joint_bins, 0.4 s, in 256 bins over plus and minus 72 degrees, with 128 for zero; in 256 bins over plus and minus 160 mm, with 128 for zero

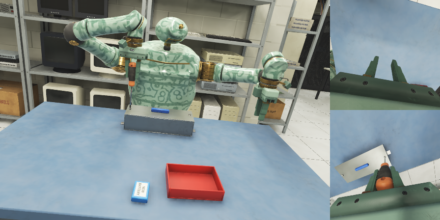R joints 136 37 -85 110 -104 128 43, 422 -139 230, 1 0 -100, -18 -98 -1, 31. L joints 116 64 -81 92 151 -141 -6, 519 398 149, 0 0 -100, 100 -1 0, 36. Torso joints 204. Base. Camera 1380 -23 463, -93 4 -36, 0 99 12

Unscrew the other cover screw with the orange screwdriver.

132 129 123 128 133 123 43 0 128 128 128 128 128 128 128 84 128 128 128 128
